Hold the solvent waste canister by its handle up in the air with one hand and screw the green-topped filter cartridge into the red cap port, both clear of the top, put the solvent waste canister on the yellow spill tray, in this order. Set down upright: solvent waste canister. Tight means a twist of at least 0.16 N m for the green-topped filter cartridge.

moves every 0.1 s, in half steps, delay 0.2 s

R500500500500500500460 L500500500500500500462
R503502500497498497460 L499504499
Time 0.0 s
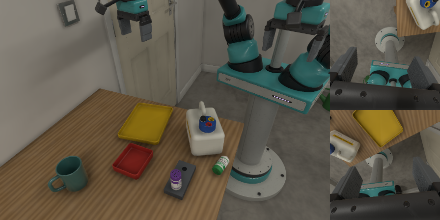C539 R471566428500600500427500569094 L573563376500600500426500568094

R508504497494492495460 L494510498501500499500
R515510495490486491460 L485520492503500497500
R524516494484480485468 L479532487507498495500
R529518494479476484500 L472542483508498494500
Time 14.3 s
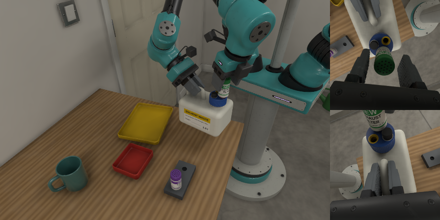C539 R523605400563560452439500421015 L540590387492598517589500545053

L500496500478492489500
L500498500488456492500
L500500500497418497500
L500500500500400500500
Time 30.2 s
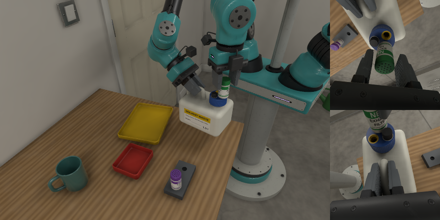C539 R523605400563560451439500421015 L540590387500600500587500549042

L500500500500396500500
L500500500500396500500
L500500500500398500500
L500500500500396500500
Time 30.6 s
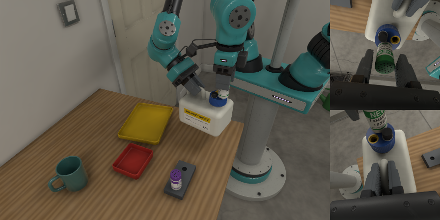C539 R523605400563560451439500421015 L540590387500600500526500597042

L500500500500394500500
L500500500500396500500
L500500500500398500500
L500500500500398500500
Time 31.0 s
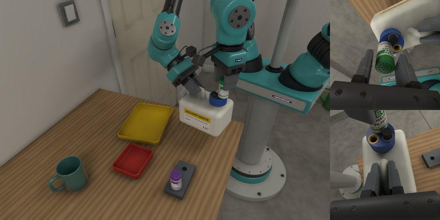C539 R523605400563560451439500421015 L540590387500600500440500580042

L500500500500396500500
L500500500499396501500
L500500500499398501500
L500500500500398500500
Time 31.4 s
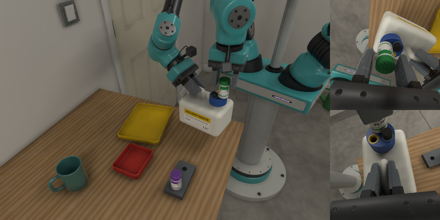C539 R523605400563560451439500421015 L540590387500600500401500514042

L500500500500396500500
L500500500500396500500
L500500500500396500500
L500500500500394500500
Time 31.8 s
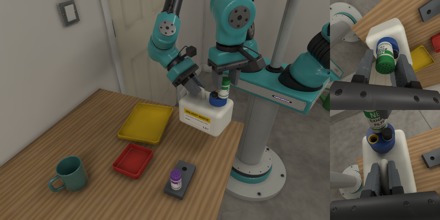C539 R523605400563560451439500421015 L540590387500600500415500448042

L500500500499396501500
L500500500499398501500
L500500500500424500500
L500500500500466500500
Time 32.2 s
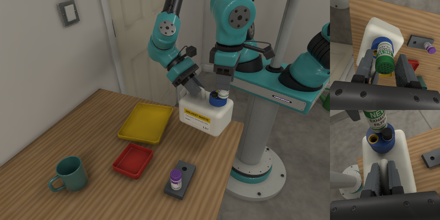C539 R523605400563560451439500421015 L540590387500600500485500401042

L500500500500492500500
hold
L500500500500500500493
hold
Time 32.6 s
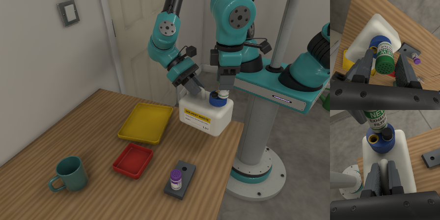C539 R523605400563560451439500421015 L540590387500600500493500400042

L500500500500502500493
L500500500500502500493
L500500500500500500493
hold
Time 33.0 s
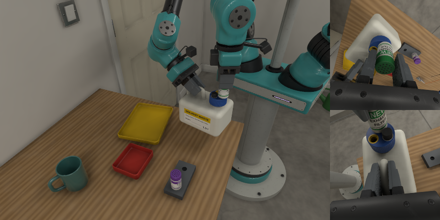C539 R523605400563560451439500421015 L540590387500600500493500400031

L500500500500500500493
L500500500500528500504
L500500500500570500500
L500500500500596500500
L500500500500602500500
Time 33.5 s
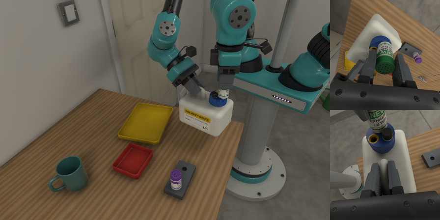C539 R523605400563560451439500421015 L540590387500600500477500403031

L500500500500604500500
L500500500500606500500
L500500500500604500500
L500500500500604500500
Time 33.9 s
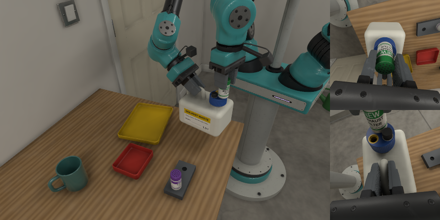C539 R523605400563560451439500421015 L540590387500600500415500448031

L500500500500604500500
L500500500500604500500
L500500500500604500500
L500500500499604501500
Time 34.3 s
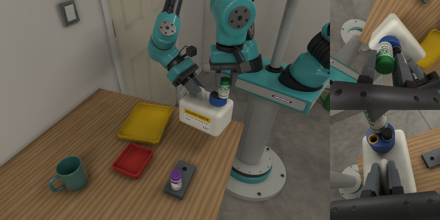C539 R523605400563560451439500421015 L540590387500600500403500524031

L500500500499604501500
L501500501500604500500
L500500500500604500500
L500500500500604500500
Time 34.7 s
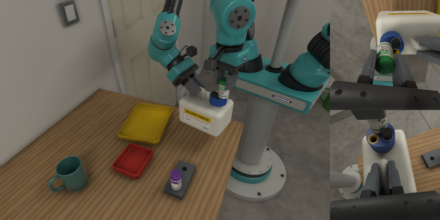C539 R523605400563560451439500421015 L540590387500600500458500591031

L501500499500604500500
L501500499500604500500
L500500500500604500500
L500500500500602500500
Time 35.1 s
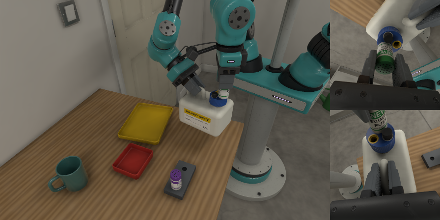C539 R523605400563560451439500421015 L540591387500600500526500597031

L500500500500606500500
L501500499500606500500
L501500499499604501500
L501500499500604503500
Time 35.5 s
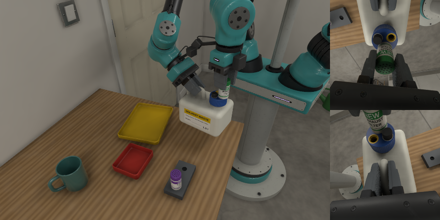C539 R523605400563560451439500421015 L540591387501600500592499540031

L500498500500604500500
L500498500500604500500
L500500500501604501500
L501500499501604501500
